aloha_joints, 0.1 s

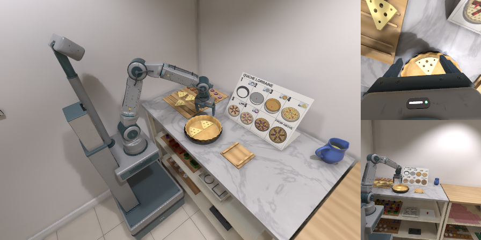R joints 3 19 -31 101 20 59 -65, 510 -201 80, 14 7 -99, 41 -91 -1, 99. Torso joints 376. Base. Camera -109 -882 820, 40 64 -65, 80 -60 -10
[0.044, 0.324, -0.535, 1.769, 0.352, 1.032, -1.143, 0.90, 0.376, 0.000, 0.000, 0.000]

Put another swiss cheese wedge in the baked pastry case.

[-0.108, 0.365, -0.566, 1.709, 0.310, 1.066, -0.853, 0.90, 0.376, 0.000, 0.000, 0.000]
